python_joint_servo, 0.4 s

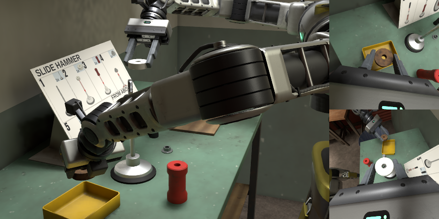R joints 90 45 -82 93 -58 59 -42, 493 -57 289, 8 76 -64, 100 -10 0, 48. L joints 101 59 -125 98 -66 22 -28, 532 220 123, 46 -52 -72, -75 -66 0, 48. Torso joints 474. Base. Camera 176 963 546, 22 -91 -34, -97 -24 -1
right.servo_j([1.572, 0.777, -1.423, 1.632, -1.015, 1.021, -0.736])
right.gripper.move(0.048)
left.servo_j([1.764, 1.024, -2.180, 1.711, -1.156, 0.386, -0.491])
left.gripper.move(0.048)
torso.move(0.474)
base.move(0.000, 0.000, 0.000)

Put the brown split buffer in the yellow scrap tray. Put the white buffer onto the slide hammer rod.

right.servo_j([1.577, 0.656, -1.445, 1.597, -1.072, 0.961, -0.658])
right.gripper.move(0.037)
left.servo_j([1.530, 0.879, -2.100, 1.533, -1.111, 0.278, -0.585])
left.gripper.move(0.037)
